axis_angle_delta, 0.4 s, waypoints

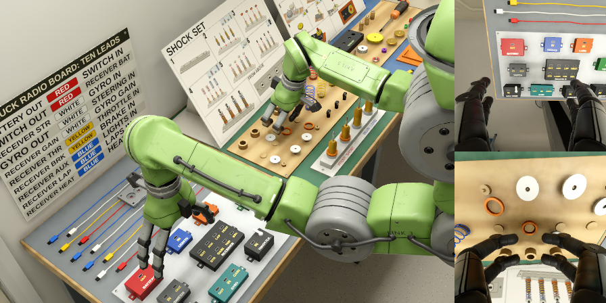R 578 -195 26, 25 0 -97, 1 100 0, 33, tips 18 -24 130, 18 25 131, -18 24 130, -18 -24 131. L 473 311 151, 0 0 -100, 0 -100 0, 126, tips 18 74 147, 18 -74 147, -18 -74 147, -18 74 147. Base. Camera 3 664 910, 49 -54 -69, -79 -61 -8

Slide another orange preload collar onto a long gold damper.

right position: -0.1 -0.1 -0.8; rotation: -0.13 -0.78 0.61 0.5; gripper: 3.3; thumb: 0.0 0.0 0.0; index: 0.0 0.0 -0.1; middle: 0.0 0.0 0.0; ring: 0.0 0.0 0.0
left position: -0.1 0.0 0.1; rotation: -0.99 -0.03 0.11 0.1
base: 0.0 0.0 0.0
